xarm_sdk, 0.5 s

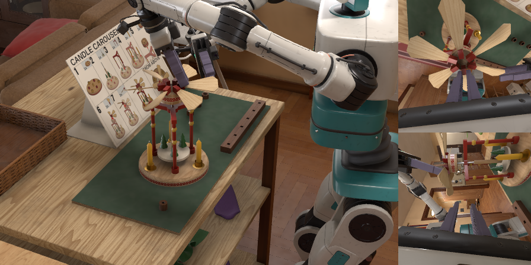R 432 -45 218, -36 93 -4, -18 -11 -98, 32. L 479 112 289, -36 -10 -93, 29 -96 -1, 11. Base. Camera 119 1633 1109, 17 -83 -53, -98 -20 0
right.set_servo_cartesian([431.6, -45.2, 218.4, -92.4, 12.3, 20.7])
right.set_gripper_position(211)
left.set_servo_cartesian([479.1, 112.2, 288.5, -179.6, 22.2, 16.7])
left.set_gripper_position(73)
base.move(0.0, 0.0, 0.0)

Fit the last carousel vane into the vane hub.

right.set_servo_cartesian([431.6, -45.2, 218.3, -92.4, 12.3, 20.7])
left.set_servo_cartesian([479.0, 112.5, 287.6, -179.6, 22.2, 16.7])
left.set_gripper_position(172)
